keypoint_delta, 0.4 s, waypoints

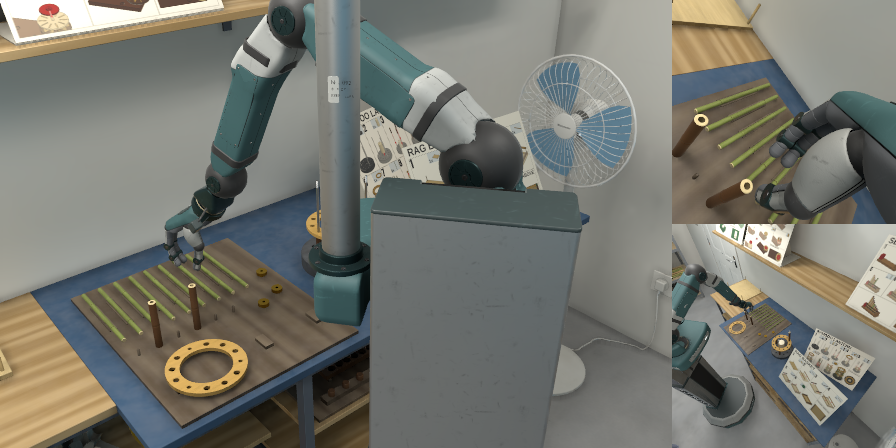R -311 737 1189, 0 100 0, -85 0 53, 28, tips 15 25 124, 23 68 125, 6 69 126. Base. Camera 1764, -1 48 88, 100 2 0

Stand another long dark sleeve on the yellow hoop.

R502561499503500499495500504t500500500i500500500m500500500 B500500500
